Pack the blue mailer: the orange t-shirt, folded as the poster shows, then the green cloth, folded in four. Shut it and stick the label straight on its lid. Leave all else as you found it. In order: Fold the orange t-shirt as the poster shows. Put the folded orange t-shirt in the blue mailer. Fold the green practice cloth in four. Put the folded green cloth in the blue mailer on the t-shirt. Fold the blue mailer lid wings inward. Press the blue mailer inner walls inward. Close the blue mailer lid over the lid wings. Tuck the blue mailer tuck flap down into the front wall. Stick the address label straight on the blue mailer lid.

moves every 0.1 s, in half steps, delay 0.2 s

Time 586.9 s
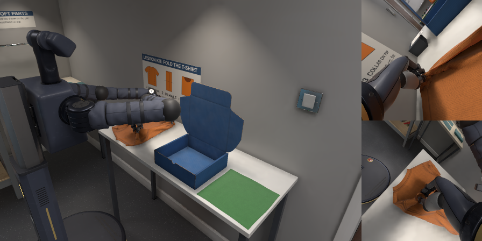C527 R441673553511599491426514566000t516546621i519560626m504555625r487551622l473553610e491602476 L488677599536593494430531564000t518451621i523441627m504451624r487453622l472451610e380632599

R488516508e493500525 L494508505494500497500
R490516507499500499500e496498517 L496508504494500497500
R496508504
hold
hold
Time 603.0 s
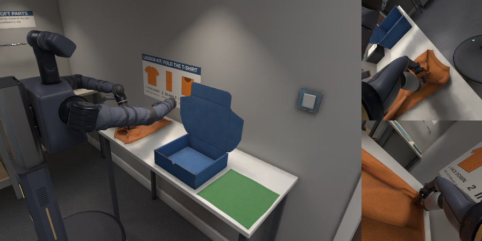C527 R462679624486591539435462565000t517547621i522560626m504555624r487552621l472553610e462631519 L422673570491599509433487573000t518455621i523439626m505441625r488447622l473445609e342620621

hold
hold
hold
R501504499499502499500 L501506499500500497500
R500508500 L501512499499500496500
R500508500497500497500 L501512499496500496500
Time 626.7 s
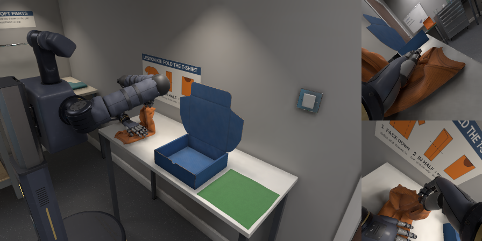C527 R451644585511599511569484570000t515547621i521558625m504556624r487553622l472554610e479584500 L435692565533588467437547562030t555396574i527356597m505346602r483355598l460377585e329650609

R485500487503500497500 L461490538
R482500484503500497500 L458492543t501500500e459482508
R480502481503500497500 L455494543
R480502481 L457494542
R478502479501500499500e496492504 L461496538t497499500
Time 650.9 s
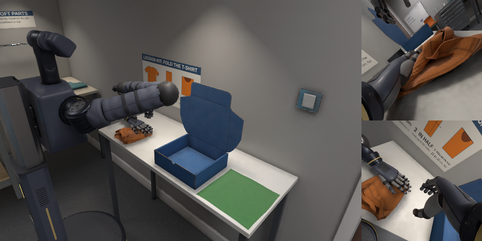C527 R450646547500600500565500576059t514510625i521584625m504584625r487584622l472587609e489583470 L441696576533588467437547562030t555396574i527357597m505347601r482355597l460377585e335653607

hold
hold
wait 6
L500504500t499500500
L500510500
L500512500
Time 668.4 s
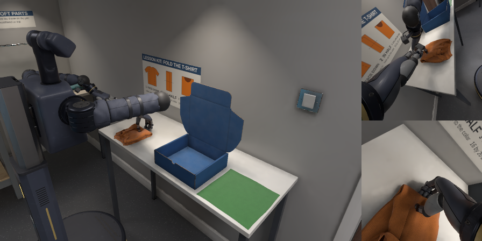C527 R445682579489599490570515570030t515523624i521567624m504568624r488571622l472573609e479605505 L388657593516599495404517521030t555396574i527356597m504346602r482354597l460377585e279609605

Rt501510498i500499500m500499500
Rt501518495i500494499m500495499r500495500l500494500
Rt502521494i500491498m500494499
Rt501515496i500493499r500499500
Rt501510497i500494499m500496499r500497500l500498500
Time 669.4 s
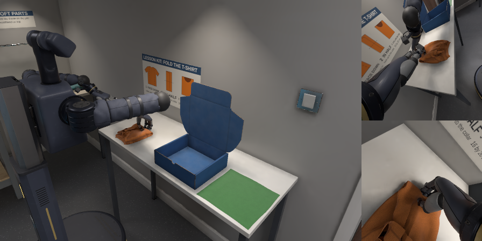C527 R445682579489599489570515570003t516541621i521559624m504561624r487560622l472562609e479605505 L388657593516599495404516521030t555396574i527356597m504346602r482354597l460377585e279609605

Rr500497499l500498500
Rt500499501
Rt500502500i500499500m500499500
Rt501510497i500494499m500497500r500499500
R500508497t502520491i500489496m500494498
Rt503524488i499486495m500492497l500499500
Rt503524488i499485494m501492497r500498500l500498500
Rm501492497
Rr500498500
Rt503524488i500484494m500491497r500498500l500499500
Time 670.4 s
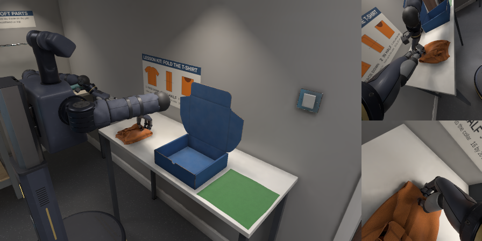C527 R445682579489599490570515570001t516543621i520558624m504559625r487557622l472557609e479605505 L388657593516599495404516521030t555396574i527356597m504346602r482354597l460377585e279609605

hold
Rr500498499l500499500
Rt503525487i499483493r500498499l500499500
Rm501491496l500499500
hold
R499508499
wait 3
Lt507504502i499503504m500502501
Lt522527517i498513514m500510509r501504504l501501501
Lt518557536i496522520m500526518r502512512l503505506
Lt489583546i496529521m500533518r504527519l507511512
Lt443591534i497521513m500532513r504530517l509513513
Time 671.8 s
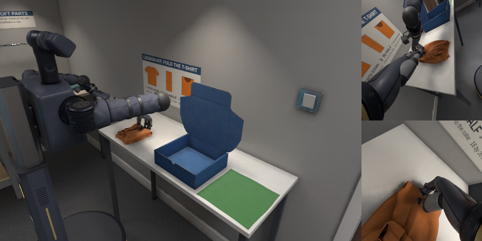C527 R445682579489599490570515570000t517543621i522558624m505558625r487555622l472556609e479605505 L388657593516599495404516521036t570409582i525364605m504353608r483358601l460378586e279609605

Lt447562517i498516508m500522506r503524510l509514512
Lt461534501m500513503r502512504l505508506
Lt486513497m500506501l502505503
Lt493506498l501501501
R499500499 Lr500501500
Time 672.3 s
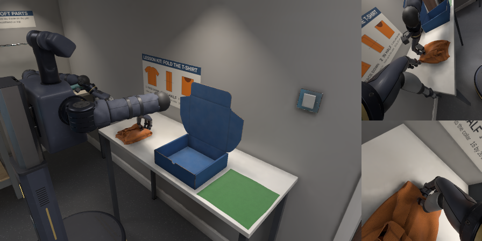C527 R445682579489599489570515570000t517543621i522558624m505558625r487555622l472556609e479605505 L388657593516599495404516521096t520508624i521393624m504393625r488392621l471395601e279609605

R497492497 Ll501501501
R497482497r500498500l500499500 Ll500501500
R499472496t503525487i498482493
R497468494501500499500
R497466494
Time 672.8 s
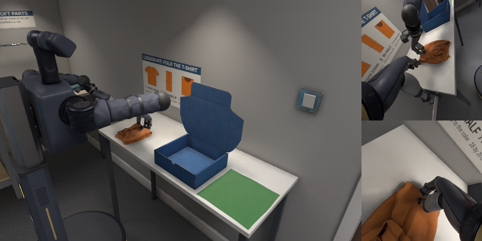C527 R445679579489599489570516570000t517543621i522559625m505558625r487554622l472555609e480603504 L388658594516599495404516521096t515512623i521394624m504394625r488393622l472397603e279609605

R497464494t503526487m500490496
R496462493500498500500
R495462491501498499500e502472493
R492460488503498497500i498480492r500499500l500499500
R492458485503496497500t503526486
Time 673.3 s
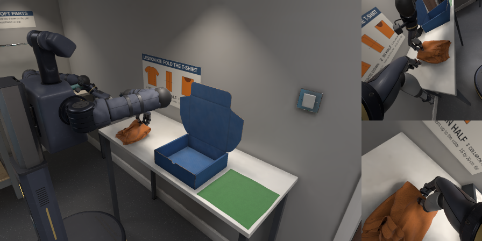C527 R444669577490599490569514571000t517543622i521559625m504558625r487553622l472555609e481597502 L388657593516599495404516521096t515512623i521394624m504394625r488393622l472399604e279609605

R491458484
R491458484501496499500t504527486m500490495
R491456484503496497500
R491456481503496497500
R491456481503496497500r500499500e502466482
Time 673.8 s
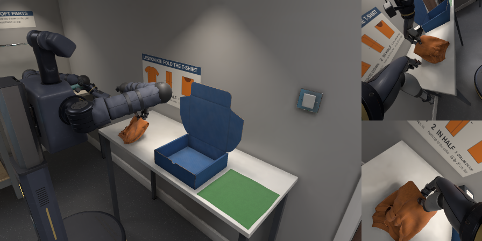C527 R442658573492599493567511573000t515543622i517559625m503557625r487553622l472554609e482591498 L388657593516599495404516521096t515512623i521394624m504394625r488393622l472399604e279609605

R494458481503494497500
R495458483503492497500
R498460483501492499500
R499462482501490499500
R501462483503490497500
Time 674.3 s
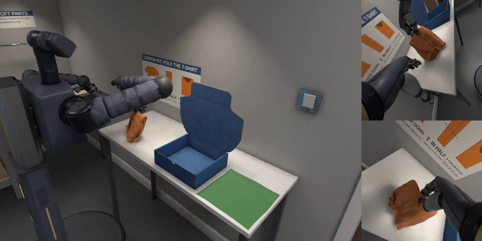C527 R440646568495600496563506577000t515544622i517559625m503557625r487552622l472554609e483584492 L388657593516599495404516521096t515512623i521394624m504394625r488393622l472399604e279609605

R501462483503488497500
R504466483503490497500
R504468483501490499500l501499500
R505470485501492499500
R504474486501492499500
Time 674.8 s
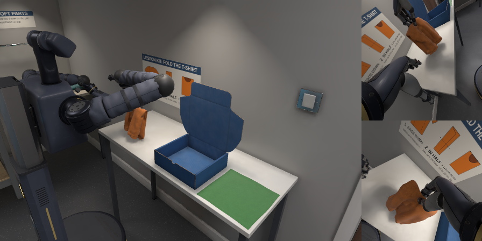C527 R440636563498600498556503583000t515544622i517560625m503557625r487552622l472554609e485580485 L388657593516599495404516521096t515512623i521394624m504394625r488393622l472399604e279609605

R505478487501492499500
R505480490501494499500
R502488493
R500496497
hold
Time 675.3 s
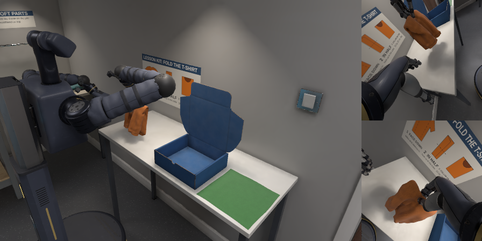C527 R442629560500600500550501587000t515544622i517560626m503557625r487552622l473553609e486578479 L388657593516599495404516521096t515512623i521394624m504394625r488393622l472399604e279609605

hold
hold
hold
hold
hold
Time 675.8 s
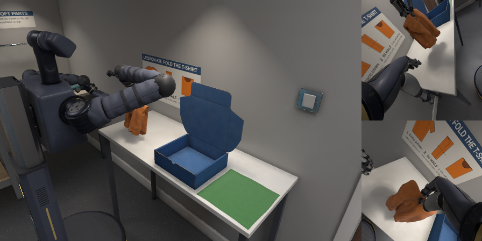C527 R442629560500600499550501587000t515544622i517560626m503557625r487552622l473553609e486578479 L388657593516599495404516521096t515512623i521394624m504394625r488393622l472399604e279609605

hold
hold
hold
hold
hold
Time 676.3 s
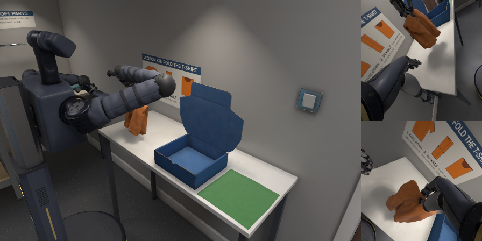C527 R442629560500600499550501587000t515544622i517560626m503557625r487552622l473553609e486578479 L388657593516599495404516521096t515512623i521394624m504394625r488393622l472399604e279609605

hold
hold
hold
hold
hold
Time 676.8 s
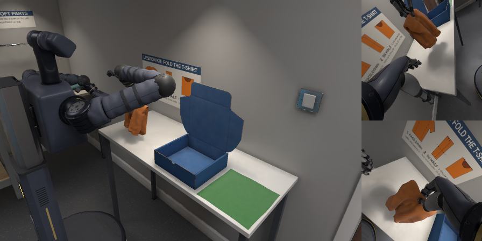C527 R442629560500600499550501587000t515544622i517560626m503557625r487552622l473553609e486578479 L388657593516599495404516521096t515512623i521394624m504394625r488393622l472399604e279609605

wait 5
R503498497503496500500e501496489
R506498495503492500500
R509498492500490500500
R509498492500488500500
R509498492501486499500
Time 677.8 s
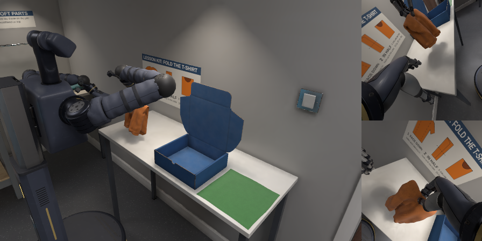C527 R442629559500600500546500589000t515544622i517560626m503557625r487552622l473553609e486578476 L388657593516599495404516521096t515512623i521394624m504394625r488393622l472399604e279609605

R509498492501486499500
R512498492501486501500
R512498489501484501500
R513498488501484499500m502490496
R515498487501482499500
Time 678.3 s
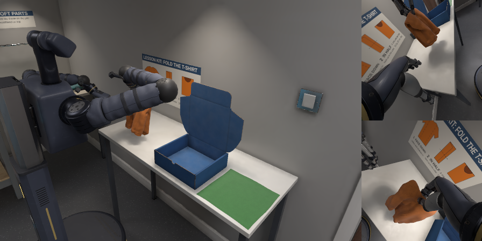C527 R445629557500600501534499594000t515544622i517560626m503557625r487552622l473553609e488582468 L388657593516599495404516521096t515512623i521394624m504394625r488393622l472399604e279609605

R516498488501482501500
R516498488501482501500i503478491
R518498487503480500500m500490495
R519498485503480500500r500499500
R521498484501480499500t501526486i492482492m500490495l500499500
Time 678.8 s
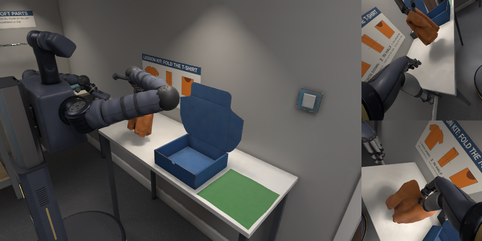C527 R450628554500600503517497599000t519544622i525559626m504557626r487552622l473553609e490586459 L388657593516599495404516521096t515512623i521394624m504394625r488393622l472399604e279609605

R521498484501478499500i490484493r500498500
R522498483501478501500
R522498483501478501500
R524500481503478500500i494481492
R524500481501478499500i495480492e496506469
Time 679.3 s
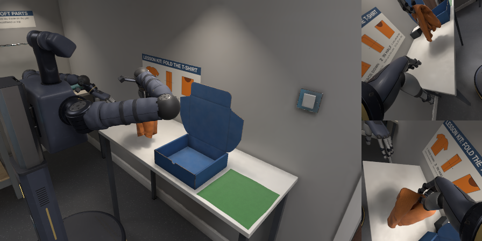C527 R455628549499600504496496600000t515548621i525557626m502556625r487550622l473552609e490591449 L388657593516599495404516521096t515512623i521394624m504394625r488393622l472399604e279609605

R524498481503478500500i496479491e496510471
R525498480503476500500m503489495l500499500e497518470
R527500479503476503500i491483492e496516474
R529500479503476503500t504523487i490485493m502488495
R529502479504476502500i492483492
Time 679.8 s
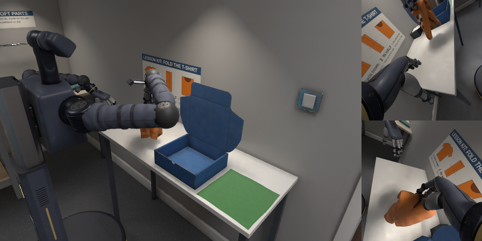C527 R462627544498600507474493596000t516549621i529554625m503557626r487550622l473552609e489595441 L388657593516599495404516521096t515512623i521394624m504394625r488393622l472399604e279609605

R529500479503476500500t507522488i498480491m501486493
R531500477501476501500r501499500
R534500478503476503500
R535500476504476502500m503484492
R534500475504476502500
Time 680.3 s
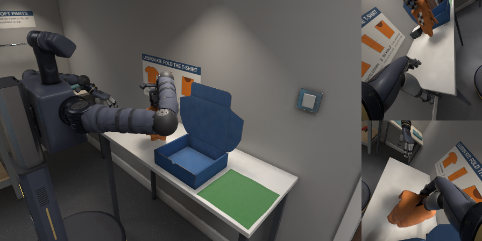C527 R470628538494599509453489588000t507550620i517557626m501560628r487550622l473551609e488599436 L388657593516599495404516521096t515512623i521394624m504394625r488393622l472399604e279609605

R534500472503476500500
R534500472503478500500
R538500471503484503500
R540500467504490504500
R541502462505494506500e492502480
